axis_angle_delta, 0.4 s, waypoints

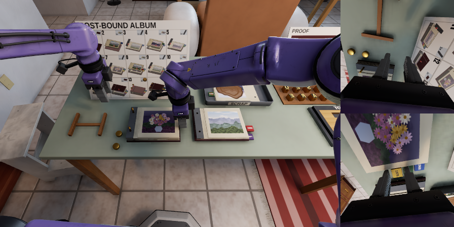R 477 -17 33, 1 -14 -99, 100 7 0, 35. L 524 271 101, 1 0 -100, 100 7 1, 35. Base. Head 4 53. Camera 124 5 545, 60 4 -80, 7 -100 0

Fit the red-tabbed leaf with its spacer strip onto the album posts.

right position: -0.1 -3.5 5.2; rotation: 0.91 0.04 0.41 0.3
left position: 0.0 -0.1 0.0; rotation: -1.00 -0.04 0.03 0.8
head: 0.0 -0.1
